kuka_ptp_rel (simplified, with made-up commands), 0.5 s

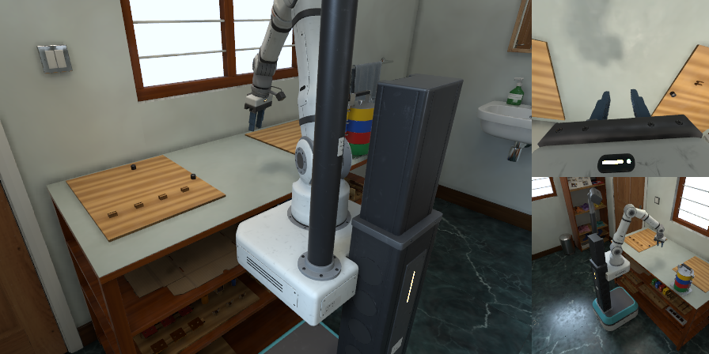R joints 22 15 116 11 40 -47, 518 -152 178, 20 5 -98, -31 95 -1, 37. Torso joints 484. Base. Camera -424 579 541, 69 -57 -43, -64 -77 -1

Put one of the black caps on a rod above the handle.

PTP_REL {A1 -16.64, A2 7.88, A3 -3.25, A4 -6.90, A5 -0.88, A6 16.34}
